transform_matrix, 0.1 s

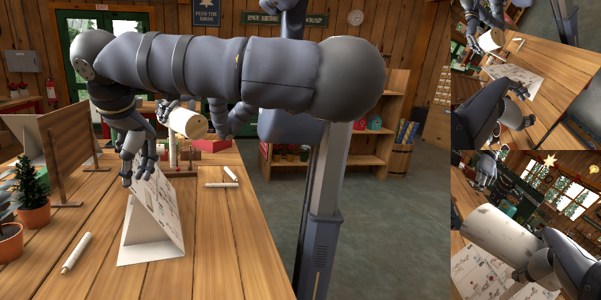R 407 40 354, 28 33 -90, 62 65 43, 68, tips 18 5 125, 21 92 126, 3 84 126, -13 86 122, -26 99 105. L 374 436 347, 12 17 -98, 11 98 18, 38, tips 15 -20 124, 24 -73 125, 6 -73 125, -10 -40 66, -21 -39 59. Base. Camera 168 872 562, 8 -94 -33, -100 -9 2
right matrix: -0.729 0.623 0.284 0.407 0.685 0.650 0.329 0.040 0.020 0.435 -0.900 0.354; gripper: 0.068; thumb: 0.018 0.005 0.125; index: 0.021 0.092 0.126; middle: 0.003 0.084 0.126; ring: -0.013 0.086 0.122; little: -0.026 0.099 0.105
left matrix: -0.986 0.113 0.123 0.374 0.133 0.977 0.167 0.436 -0.101 0.181 -0.978 0.347; gripper: 0.038; thumb: 0.015 -0.020 0.124; index: 0.024 -0.073 0.125; middle: 0.006 -0.073 0.125; ring: -0.010 -0.040 0.066; little: -0.021 -0.039 0.059
base: 0.000 0.000 0.000

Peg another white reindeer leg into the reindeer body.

right matrix: -0.729 0.624 0.282 0.405 0.684 0.649 0.332 0.039 0.024 0.435 -0.900 0.357; gripper: 0.054; thumb: 0.015 0.044 0.121; index: 0.021 0.075 0.128; middle: 0.004 0.070 0.122; ring: -0.013 0.083 0.122; little: -0.027 0.099 0.105
left matrix: -0.986 0.113 0.125 0.372 0.133 0.977 0.168 0.435 -0.103 0.182 -0.978 0.347; index: 0.024 -0.072 0.125
base: 0.000 0.000 -0.113
